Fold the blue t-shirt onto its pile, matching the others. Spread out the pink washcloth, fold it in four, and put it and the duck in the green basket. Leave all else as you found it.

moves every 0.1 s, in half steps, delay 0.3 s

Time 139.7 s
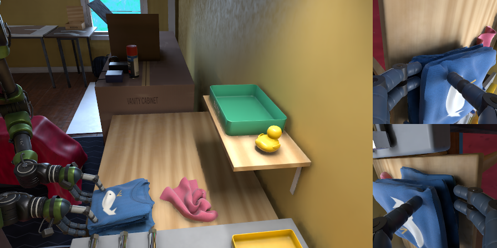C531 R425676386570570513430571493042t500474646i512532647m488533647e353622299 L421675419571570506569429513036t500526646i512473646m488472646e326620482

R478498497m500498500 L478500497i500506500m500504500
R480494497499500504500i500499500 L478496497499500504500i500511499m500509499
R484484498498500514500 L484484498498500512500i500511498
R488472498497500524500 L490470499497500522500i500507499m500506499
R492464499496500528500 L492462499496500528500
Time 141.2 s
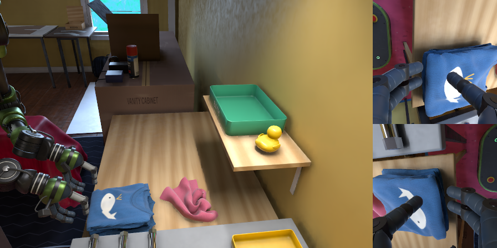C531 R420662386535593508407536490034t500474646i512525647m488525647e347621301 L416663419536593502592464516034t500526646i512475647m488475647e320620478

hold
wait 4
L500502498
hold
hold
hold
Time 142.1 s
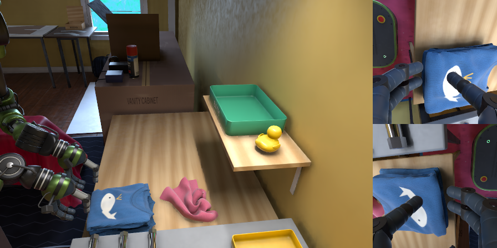C531 R420661386530595508406531489034t500474646i512525647m488525647e345622305 L417661419531595501594469516034t500526646i512475647m488475647e320621474

Lt500501500i500499500m500499500
L500500500501500496500t500504500i500496500m500497500
L502502498503500492500
L502506498504500488500m500497500
L503510494505502482500t500506500i500494500m500494500
L505514495505502479500t500503500i500497500m500496500
L505518495507502477500t500509500i500491500m500491500
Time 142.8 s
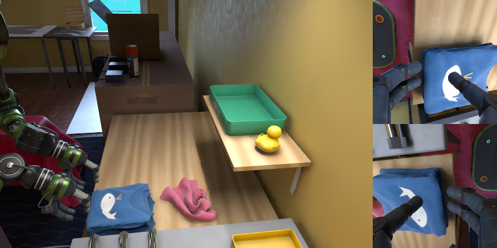C531 R420661386530595508406531489034t500474646i512525647m488525647e345622305 L417661419533594502593467516039t500529646i512472647m488473647e320621475

L507522497507500477500t500503500i500497500m500497500
L505524497508500475500t500510500i500490500m500490500
L507526497505500477500t500508500i500492500
L507528497504502484500
L506530499
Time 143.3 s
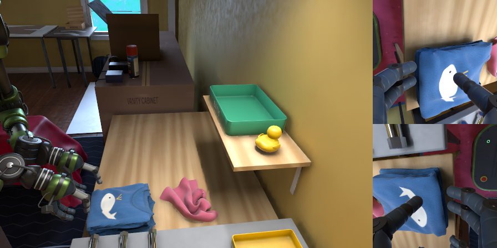C531 R420661386530595508406531489034t500474646i512525647m488525647e345622305 L418664418547588506587452513054t500536646i512465647m488465647e323620479

L506532499500500498500
L506534499
L506532501
L506528501
L504520501
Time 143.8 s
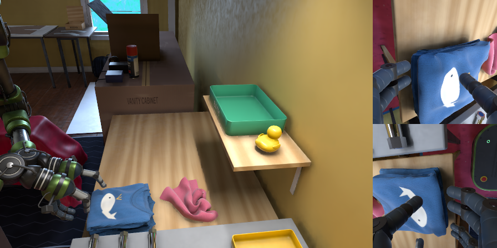C531 R420661386530595508406531489034t500474646i512525647m488525647e345622305 L420671417557582508581443511069t500544646i512458647m488458647e325621480

L502512500
L500506500
L502502500
L504500501
L508500501
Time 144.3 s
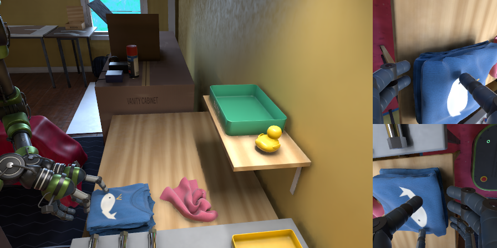C531 R420661386530595508406531489034t500474646i512525647m488525647e345622305 L421676418557582508581443511069t500544646i512457647m488458647e325621478

L512500502
L514500502
L514498502
L516498502
L514500502
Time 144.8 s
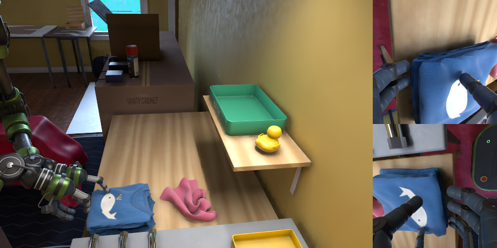C531 R420661386530595508406531489034t500474646i512525647m488525647e345622305 L423677418557582508581443512070t500544646i512457647m488458647e325622477

L512500502
L508500501m500500499
hold
hold
hold
